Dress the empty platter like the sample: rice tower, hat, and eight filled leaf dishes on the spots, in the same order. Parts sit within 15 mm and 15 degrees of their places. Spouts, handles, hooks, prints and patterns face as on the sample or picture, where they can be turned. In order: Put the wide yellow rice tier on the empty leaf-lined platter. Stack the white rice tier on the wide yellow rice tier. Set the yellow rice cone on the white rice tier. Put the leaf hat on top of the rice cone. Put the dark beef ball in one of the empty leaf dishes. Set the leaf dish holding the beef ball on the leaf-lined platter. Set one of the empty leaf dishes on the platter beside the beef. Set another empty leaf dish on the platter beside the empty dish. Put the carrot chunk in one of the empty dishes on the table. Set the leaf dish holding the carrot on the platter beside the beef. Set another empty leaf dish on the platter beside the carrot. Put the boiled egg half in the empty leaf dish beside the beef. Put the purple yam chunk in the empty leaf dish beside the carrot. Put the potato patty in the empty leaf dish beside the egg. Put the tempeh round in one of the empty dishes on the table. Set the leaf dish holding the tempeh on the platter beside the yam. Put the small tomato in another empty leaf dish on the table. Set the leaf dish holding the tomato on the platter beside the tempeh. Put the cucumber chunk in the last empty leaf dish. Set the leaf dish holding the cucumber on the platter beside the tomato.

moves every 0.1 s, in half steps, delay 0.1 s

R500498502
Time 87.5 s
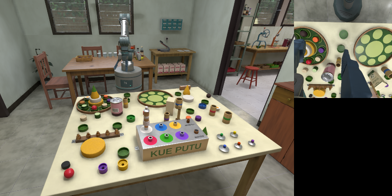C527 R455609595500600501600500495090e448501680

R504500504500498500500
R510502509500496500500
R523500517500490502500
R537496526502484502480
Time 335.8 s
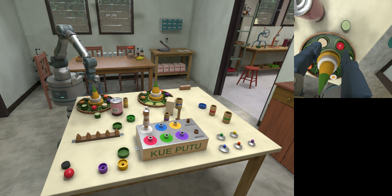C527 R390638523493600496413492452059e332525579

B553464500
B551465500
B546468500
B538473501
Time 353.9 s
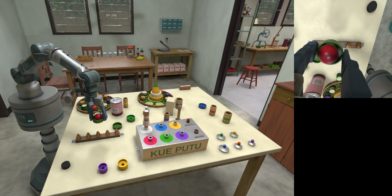C527 R419637444490599500401490501067e347547488

B484496500
B469493500
B456489500
B452487500
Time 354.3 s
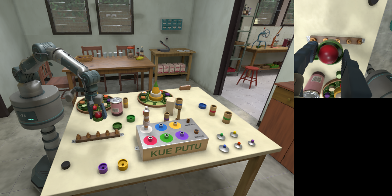C527 R418638452489599501401489501067e344546495

B457488500
B469491500
B484496500
B489499500
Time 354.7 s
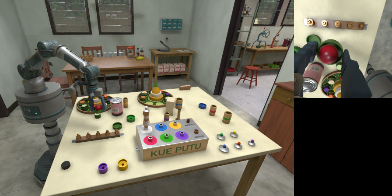C527 R413637469490599500401490501067e340546513

B481499500
B466498500
B453497500
B443497499
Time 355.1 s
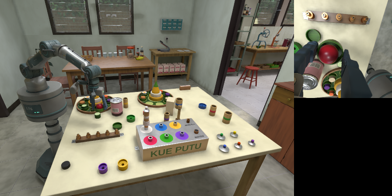C527 R413638478490599501401490501067e340546521

B438496499
B437496499
B441496500
B448497500
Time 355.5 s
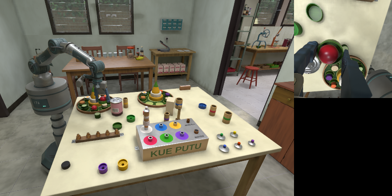C527 R413637504490599500401490501067e339546546

B459497500
B472498500
B487500500
B492504500
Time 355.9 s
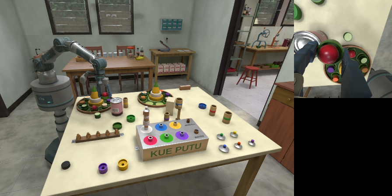C527 R412637519490599500401490501067e339546563

B486512500
B473521500
B462528500
B454533500
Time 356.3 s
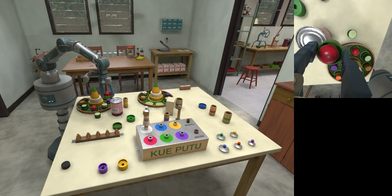C527 R419638525490599501401490501067e344546570

B450537499
B450538499
B453535500
B459530500
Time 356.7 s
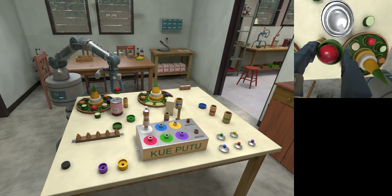C527 R435637546490599500401490502067e359546589

B468524500
R494496500 B480515500
B492507500
B499506500
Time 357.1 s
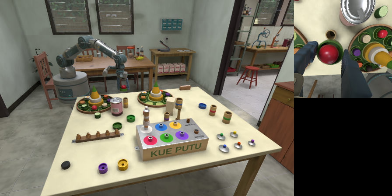C527 R444638557489599500401489502067e370546602

B500514500
B498525500
B496535500
B495544501
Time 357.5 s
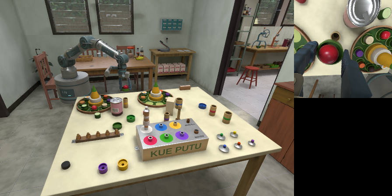C527 R451637556490599500401490502067e376546602

B495551501
B494557500
B494561500
B493565501
